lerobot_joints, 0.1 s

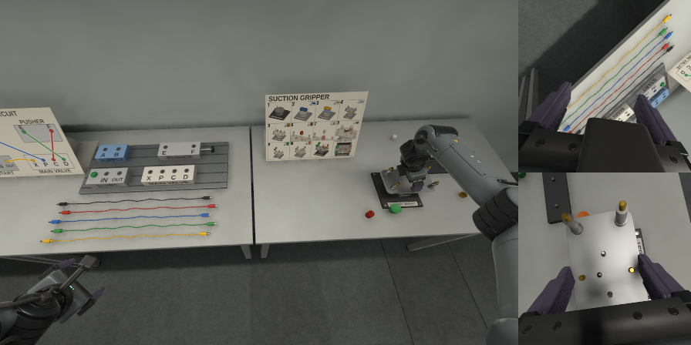R joints 57 55 -72 45 -68 -36 -4, 468 -688 112, -9 -49 -87, -98 18 0, 92. L joints 121 91 -138 139 -70 -41 -104, 348 423 243, 41 24 -88, 73 49 47, 94. Torso joints 534. Base. Camera 224 -15 850, 47 -11 -87, -22 -98 0
{"right_j1.pos": 57.3, "right_j2.pos": 55.4, "right_j3.pos": -72.2, "right_j4.pos": 45.5, "right_j5.pos": -68.3, "right_j6.pos": -35.8, "right_j7.pos": -4.5, "right_grip.pos": 98, "left_j1.pos": 120.5, "left_j2.pos": 90.6, "left_j3.pos": -138.3, "left_j4.pos": 138.8, "left_j5.pos": -70.2, "left_j6.pos": -40.8, "left_j7.pos": -103.7, "left_grip.pos": 100, "t1.pos": 534.2, "forward.pos": 0.0, "left.pos": 0.0, "turn_left.pos": 0.0}

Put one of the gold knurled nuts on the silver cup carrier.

{"right_j1.pos": 57.2, "right_j2.pos": 55.4, "right_j3.pos": -72.2, "right_j4.pos": 45.8, "right_j5.pos": -68.3, "right_j6.pos": -35.8, "right_j7.pos": -4.2, "right_grip.pos": 98, "left_j1.pos": 120.5, "left_j2.pos": 90.6, "left_j3.pos": -138.3, "left_j4.pos": 138.8, "left_j5.pos": -70.2, "left_j6.pos": -40.7, "left_j7.pos": -103.7, "left_grip.pos": 100, "t1.pos": 534.2, "forward.pos": 0.0, "left.pos": -0.2, "turn_left.pos": 0.0}
